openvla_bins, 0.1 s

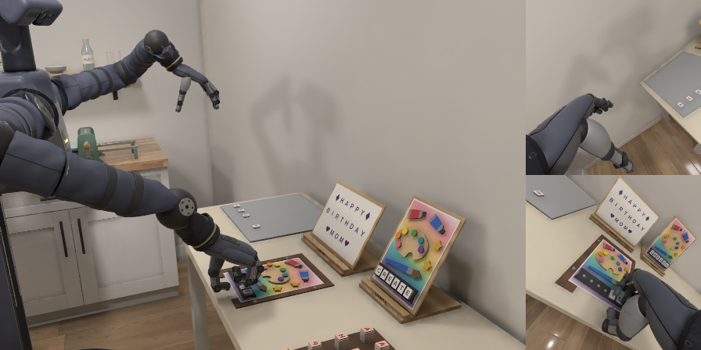R -50 227 930, 4 95 29, 94 -13 30, 13, tips 18 27 106, 17 67 108, 7 43 68, -10 40 60, -22 40 54. L -201 -210 1457, 4 96 29, -95 12 -28, 96, tips 15 12 123, 21 -106 124, 4 -106 125, -13 -107 122, -28 -104 102. Camera 495, -4 -96 -29

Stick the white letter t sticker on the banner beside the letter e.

128 128 128 128 128 128 37 128 128 128 128 128 128 128 128 128 128 128 128 128 128 128 128 128 128 128 128 128 255 128 128 128 128 128 128 128 128 128 128 128 128 128 128 128
